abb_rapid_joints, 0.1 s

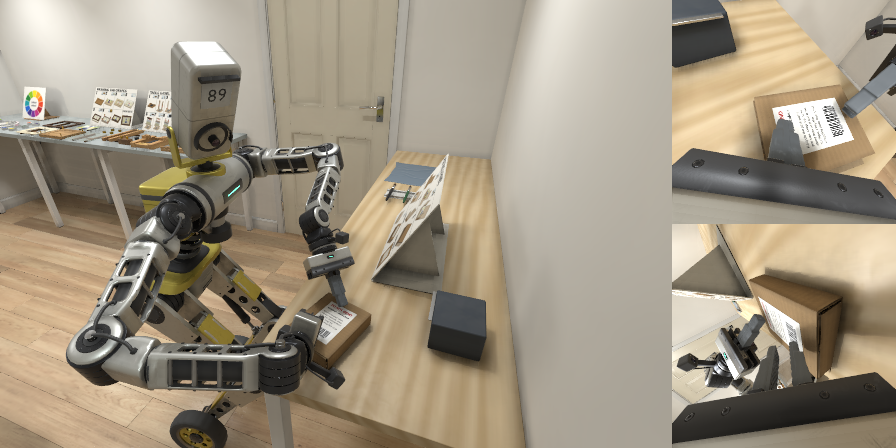R joints 33 73 -32 88 -42 82 17, 412 -302 64, 4 89 -46, -22 -44 -87, 16. L joints 99 -2 -105 91 -120 44 59, 454 -201 56, 44 -56 -70, -79 -62 0, 0. Torso joints 258. Base. Camera 553 -823 606, -16 87 -48, 98 18 0
T_ROB_R: MoveAbsJ [32.8,73.1,-32.2,88.3,-42.1,82.1,17.5], vmax, fine, tool0;
T_ROB_R: g_MoveTo 16.3;
T_ROB_L: MoveAbsJ [99.2,-1.5,-104.5,90.9,-119.9,43.9,59.3], vmax, fine, tool0;
T_ROB_L: g_MoveTo 0.0;
Set_torso [257.7];
Set_base [0.0,0.0,0.0];

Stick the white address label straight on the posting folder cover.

T_ROB_R: MoveAbsJ [33.1,73.1,-32.3,88.3,-42.4,82.3,17.8], vmax, fine, tool0;
T_ROB_L: MoveAbsJ [99.4,-1.5,-104.5,91.1,-119.5,44.2,59.2], vmax, fine, tool0;
T_ROB_L: g_MoveTo 0.3;
Set_base [0.0,0.1,0.0];
